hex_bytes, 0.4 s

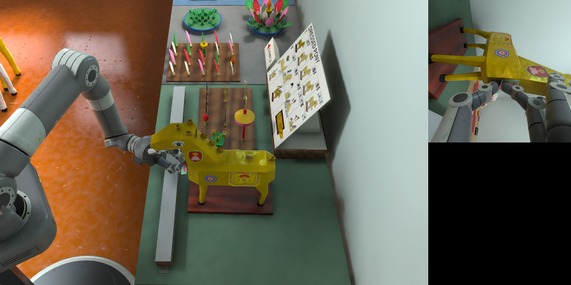R -119 1095 802, 87 -8 -48, -5 -100 7, 5, tips 0 -14 175, 30 106 172, 0 13 178, -30 95 176. Base. Camera 1266, -1 78 63, 100 1 0

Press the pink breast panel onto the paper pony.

800800800800800800FD880083B8038008008008007F580C800800800800800800
